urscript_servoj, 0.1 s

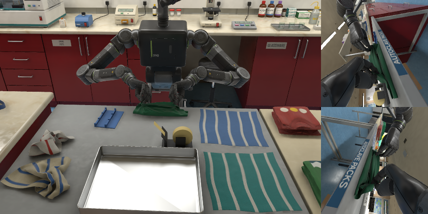R joints 48 47 -50 128 25 -41 -28, 528 -82 852, 88 4 -47, 4 98 17, 0, tips 7 54 118, 18 51 124, 3 62 127, -12 51 122, -28 53 110. L joints 46 48 -48 129 24 -41 -29, 524 92 852, 89 -3 -46, -5 98 -17, 0, tips 15 -53 119, 25 -59 126, 4 -51 123, -12 -51 121, -28 -52 109. Torso joints 169. Base. Camera 1700 85 1520, -86 -5 -51, -6 100 0
servoj([0.8355, 0.8177, -0.8659, 2.2393, 0.4286, -0.7073, -0.4882]) # right
rq_move(255) # right
set_thumb([0.007, 0.054, 0.118]) # right
set_index([0.018, 0.051, 0.124]) # right
set_middle([0.003, 0.062, 0.127]) # right
set_ring([-0.012, 0.051, 0.122]) # right
set_little([-0.028, 0.053, 0.110]) # right
servoj([0.7969, 0.8353, -0.8292, 2.2583, 0.4259, -0.7077, -0.4977]) # left
rq_move(255) # left
set_thumb([0.015, -0.053, 0.119]) # left
set_index([0.025, -0.059, 0.126]) # left
set_middle([0.004, -0.051, 0.123]) # left
set_ring([-0.012, -0.051, 0.121]) # left
set_little([-0.028, -0.052, 0.109]) # left
set_torso([0.169])
set_base([0.000, 0.000, 0.0000])

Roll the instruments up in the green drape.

servoj([0.7861, 0.8145, -0.8552, 2.2629, 0.3589, -0.7019, -0.4775]) # right
set_thumb([0.019, 0.073, 0.107]) # right
set_index([0.020, 0.036, 0.116]) # right
set_middle([0.005, 0.046, 0.120]) # right
servoj([0.7499, 0.8400, -0.8186, 2.2795, 0.3684, -0.6913, -0.4901]) # left
set_thumb([0.020, -0.073, 0.106]) # left
set_index([0.019, -0.037, 0.116]) # left
set_middle([0.005, -0.047, 0.121]) # left
set_ring([-0.012, -0.052, 0.121]) # left
